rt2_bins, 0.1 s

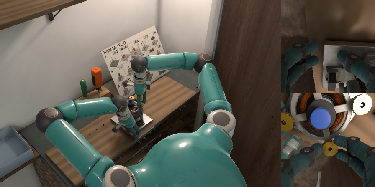R 477 -122 134, 2 -4 -100, 72 -69 4, 16, tips 0 -16 145, 12 16 147, -12 18 147. L 424 -30 43, 8 -28 -96, 98 19 3, 26, tips 0 22 145, 12 -21 146, -12 -22 146. Base. Camera -371 440 1046, 64 -42 -64, -56 -83 -1

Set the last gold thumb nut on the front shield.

0 128 128 128 128 128 128 217 128 119 131 128 135 130 128 137 130 128 128 128 128 128 128 196 128 128 128 128 128 128 128 128 128 128 128 128
